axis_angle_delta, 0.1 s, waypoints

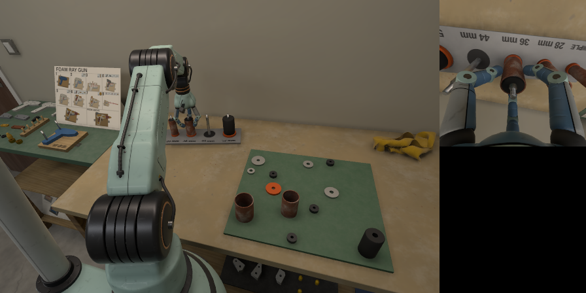R 625 208 77, 0 0 -100, 22 98 0, 41, tips 0 -28 146, 25 15 146, -24 14 146. Base. Camera -204 -253 664, 73 29 -62, 30 -95 -9

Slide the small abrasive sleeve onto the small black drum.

position: 0.0 0.0 1.2; rotation: -0.57 -0.72 -0.41 0.3; gripper: 6.7; thumb: 0.0 -1.4 0.0; index: 1.1 0.6 0.0; middle: -1.2 0.7 0.0
base: 0.0 0.0 0.0
